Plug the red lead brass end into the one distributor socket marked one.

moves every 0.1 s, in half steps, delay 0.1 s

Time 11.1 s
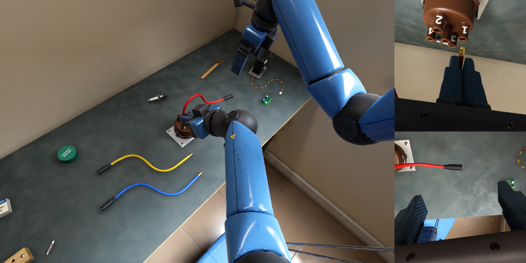C557 R544610384493599511564496577094e584580312 L500641353447565554429500430006e525579245

hold
hold
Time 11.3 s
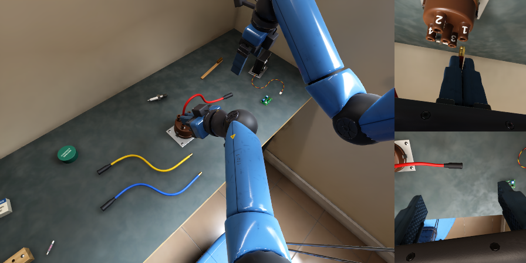C557 R544610384493599511564496577094e584580312 L500641353447565554429500430006e525579245

hold
hold
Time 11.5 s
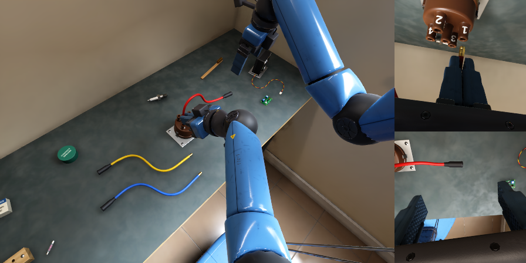C557 R544610384493599511564496577094e584580312 L500641353447565554429500430006e525579245

hold
hold
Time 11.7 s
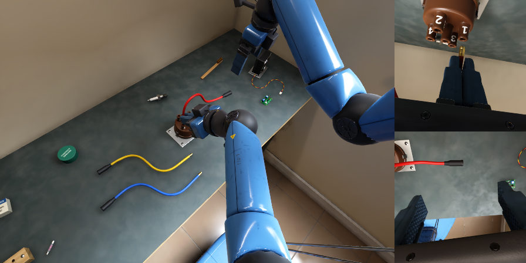C557 R544610384493599511564496577094e584580312 L500641353447565554429500430006e525579245

hold
hold
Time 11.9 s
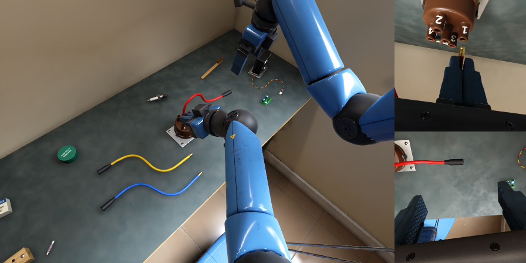C557 R544610384493599511564496577094e584580312 L500641353447565554429500430006e525579245

hold
hold
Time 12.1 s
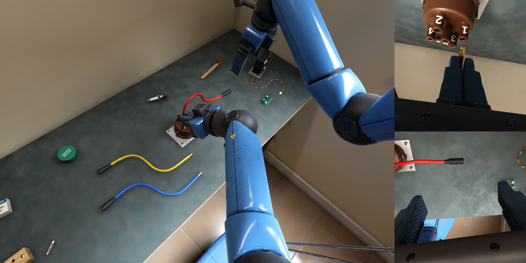C557 R544610384493599511564496577094e584580312 L500641353447565554429500430006e525579245

hold
hold
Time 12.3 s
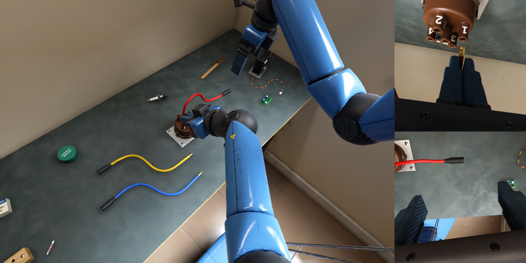C557 R544610384493599511564496577094e584580312 L500641353447565554429500430006e525579245

hold
hold
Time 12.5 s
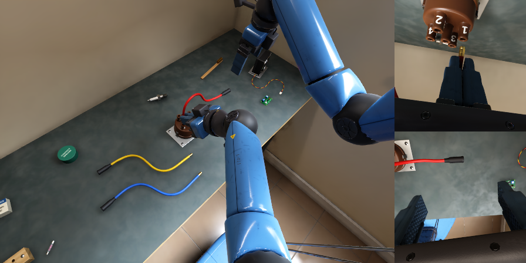C557 R544610384493599511564496577094e584580312 L500641353447565554429500430006e525579245

hold
hold
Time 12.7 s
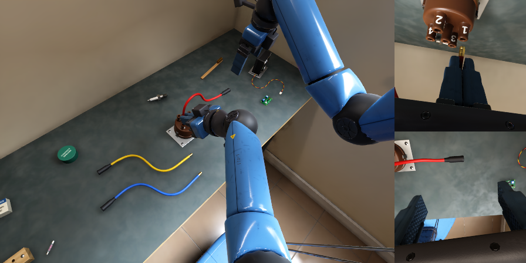C557 R544610384493599511564496577094e584580312 L500641353447565554429500430006e525579245

hold
hold
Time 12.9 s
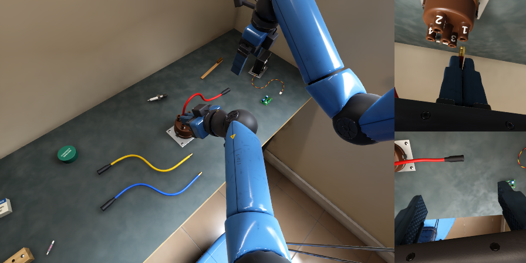C557 R544610384493599511564496577094e584580312 L500641353447565554429500430006e525579245

hold
hold
hold
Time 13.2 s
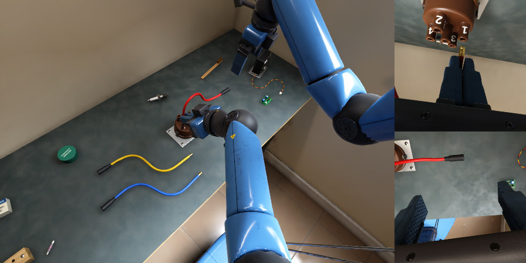C557 R544610384493599511564496577094e584580312 L500641353447565554429500430006e525579245

L501504502501502497500
L501508502
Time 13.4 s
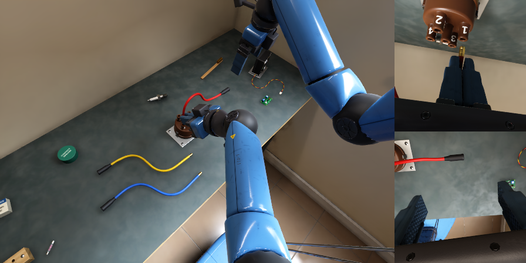C557 R544610384493599511564496577094e584580312 L500641353447565554429500430006e525579245

L500508500
L500508500
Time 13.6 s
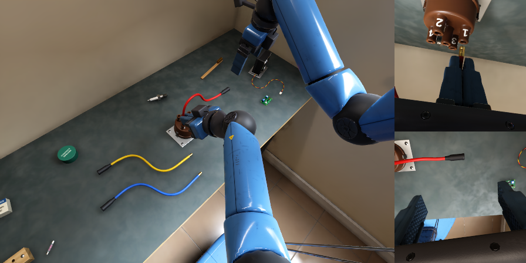C557 R544610384493599511564496577094e584580312 L500642353448566554428501430006e525579245

L500510500
L500508500
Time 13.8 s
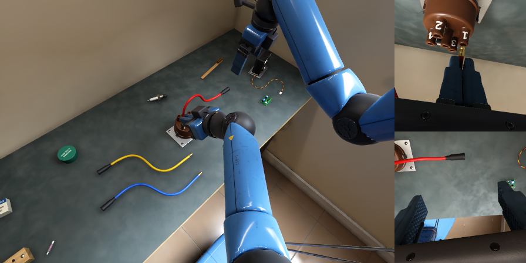C557 R544610384493599511564496577094e584580312 L500643353448566554428501430006e525579246

L500510500
L500514500499500498500
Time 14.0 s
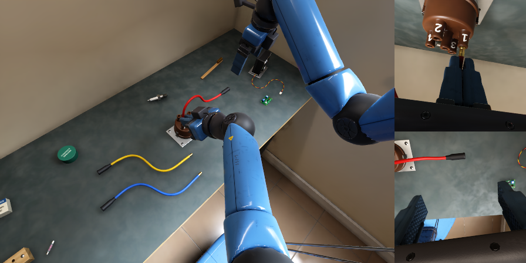C557 R544610384493599511564496577094e584580312 L500644353447565555428501430006e525578246

L501522497
L501522502
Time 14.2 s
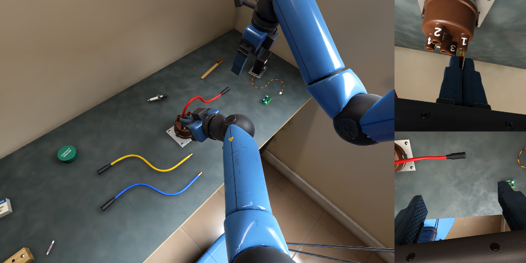C557 R544610384493599511564496577094e584580312 L500645353448565555428501430006e525578247

L500528500
L499530498
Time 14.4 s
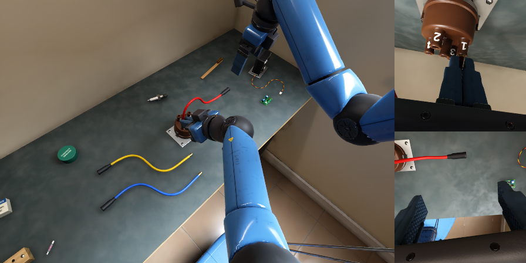C557 R544610384493599511564496577094e584580312 L500646353447565555429501430006e525577248

L499538498
L499544498
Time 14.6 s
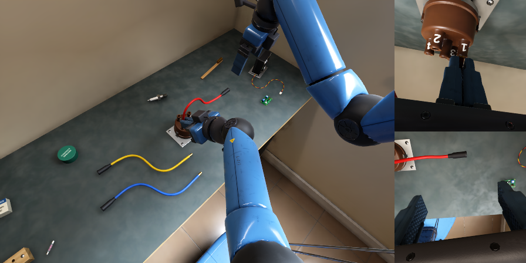C557 R544610384493599511564496577094e584580312 L500648353447563556429501430006e525577249

L499544498
hold
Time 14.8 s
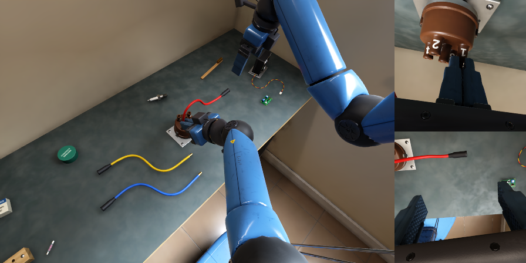C557 R544610384493599511564496577094e584580312 L500649353446563556429501430006e525576250

L499526498
R496504508 L499512498
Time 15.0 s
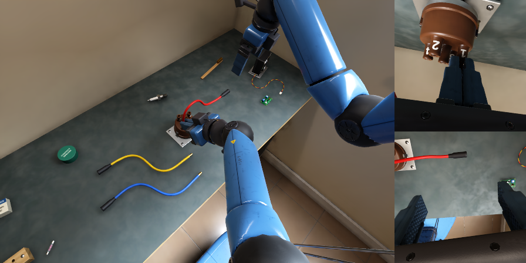C557 R544610384493599511564496577094e584580312 L500649353446563556429501430006e525576250

L499502498
R499500503 L499492498
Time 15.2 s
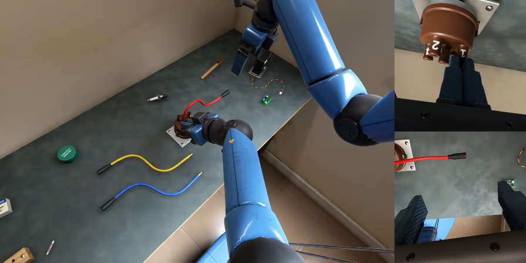C557 R544611384493599511564496577094e584580312 L500649353447565555428501430006e525577249

L500488500
hold
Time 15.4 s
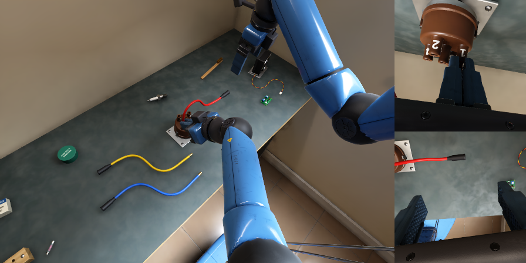C557 R544611385493599511564496577094e584580312 L500649353448567554428501430006e525578248

R501498497
hold
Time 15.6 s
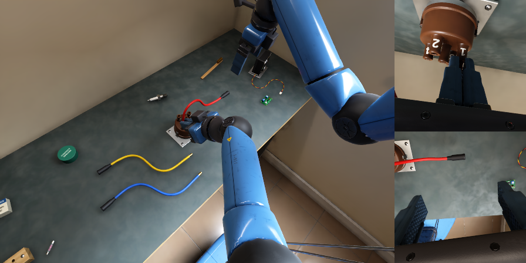C557 R544610385493599511564496577094e584580312 L500648353449567554428501430006e525578248

L500492500
hold
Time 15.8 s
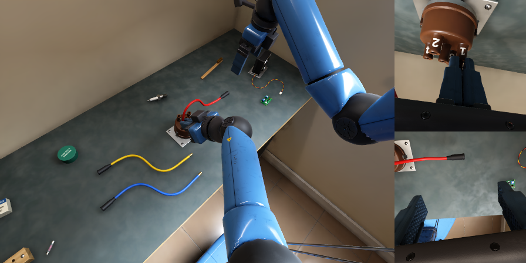C557 R544610385493599511564496577094e584580312 L500648353449567554428501430006e525578248

R501500497
L500494500503500501510
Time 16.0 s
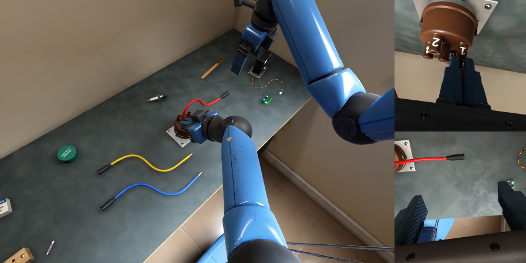C557 R544611385493599511564496577094e584580312 L500648353449567554428501430006e525578248

L500496500503500501507
L500498500501500502510
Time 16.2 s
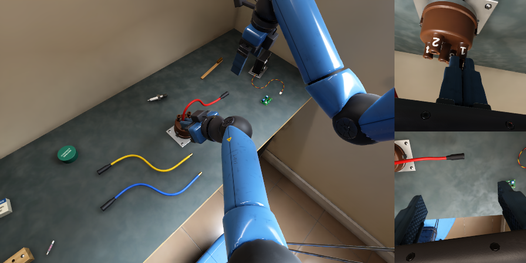C557 R544611384493599511564496577094e584580312 L500648353449567554428501430006e525577248

hold
hold
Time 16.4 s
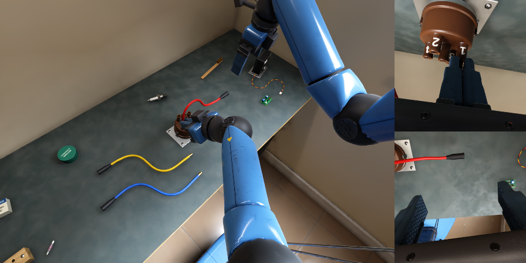C557 R544610384493599511564496577094e584580312 L500647354448566554428501430013e525577249

R498500501
L501504497500500500507
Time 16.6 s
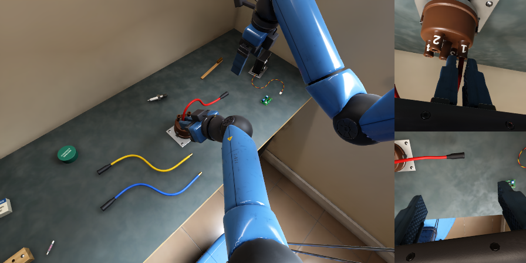C557 R544611384493599511564496577094e584580312 L500647354448566554428501430016e525577249

L504498494
L508488491500500500530
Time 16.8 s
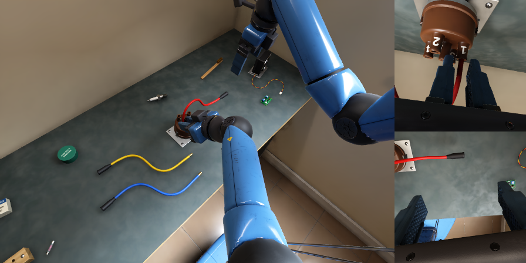C557 R543611385493599511564496577094e583580312 L500647353448566554428501430020e525578248

L513478483
L518468477500500500540
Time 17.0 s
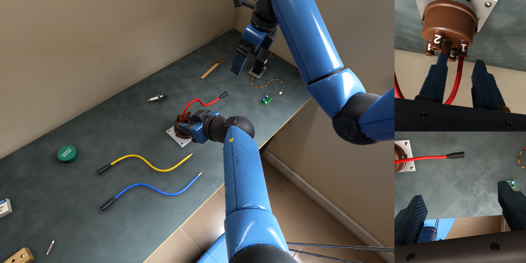C557 R543611385493599511564496577094e583580312 L501646352448566554428501430041e525578247

L525456473500500500540
L530446469501498502531
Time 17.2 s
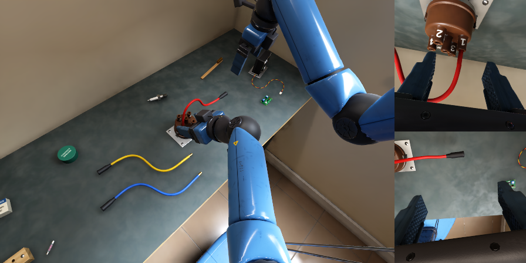C557 R544611384493599511564496577094e584580312 L503642350448566554428501430070e525580243

L533446466
L529448467500500500500
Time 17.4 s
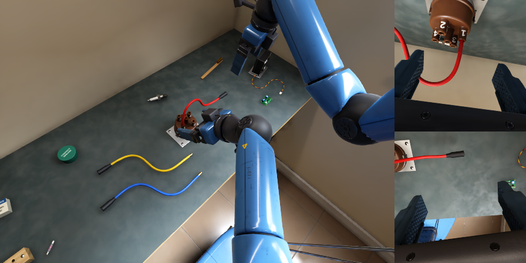C557 R543611384493599511564496577094e584580312 L508634345448566554429501430093e526582235

L522460476
L514476485
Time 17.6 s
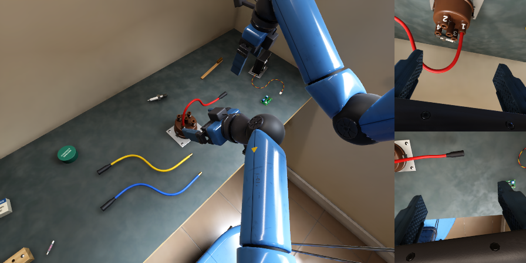C557 R544610384493599511564496577094e584580312 L510630342448566554428501430093e526583233

L506488494
L501498497
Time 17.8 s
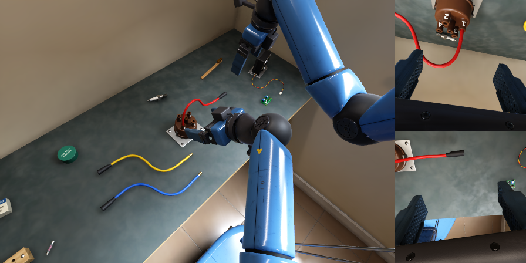C557 R544610384493599511564496577094e584580312 L512628341448566554428501430093e526584231

hold
hold
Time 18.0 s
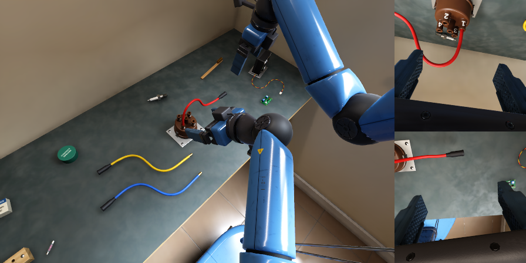C557 R543611384493599511564496577094e584580312 L512628341448566554429501430093e526584231

hold
hold
